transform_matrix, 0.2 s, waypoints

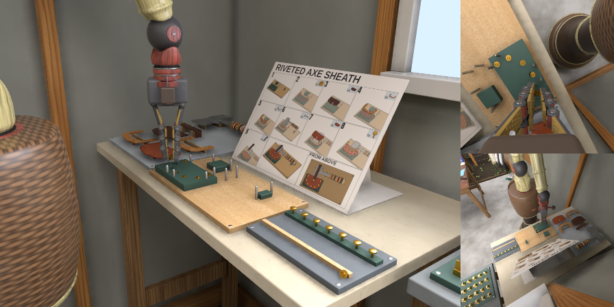R 439 -17 60, 0 -1 -100, -87 49 0, 10. Base. Camera -28 -859 371, 58 75 -32, 79 -61 0
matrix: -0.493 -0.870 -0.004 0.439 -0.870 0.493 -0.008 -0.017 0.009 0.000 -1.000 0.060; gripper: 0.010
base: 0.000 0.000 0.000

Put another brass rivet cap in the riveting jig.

matrix: -0.494 -0.870 -0.002 0.439 -0.870 0.494 -0.005 -0.017 0.005 -0.001 -1.000 0.058; gripper: 0.007
